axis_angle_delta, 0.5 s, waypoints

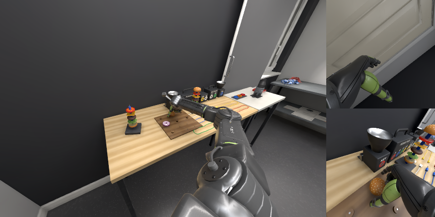R 492 -677 40, 38 2 -92, 9 -100 2, 61, tips 15 -5 124, 16 99 125, 7 43 74, -10 41 65, -22 40 59. L 454 288 475, 96 -25 12, -23 -96 -16, 96, tips 15 12 123, 21 -106 124, 4 -106 125, -13 -107 122, -28 -104 102. Base. Head -50 31. Camera 79 -71 520, 55 -66 -52, -77 -64 0

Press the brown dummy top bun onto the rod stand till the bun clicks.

right position: 0.1 -0.2 0.0; gripper: 4.9; thumb: 0.0 0.8 0.0; index: 0.0 -1.2 0.0; middle: 0.0 0.0 0.0; ring: 0.0 0.0 0.1; little: 0.1 0.0 0.0
left position: 0.0 0.0 0.0; rotation: -0.69 -0.72 0.04 0.1
base: 0.0 0.0 0.0
head: 0.1 0.0
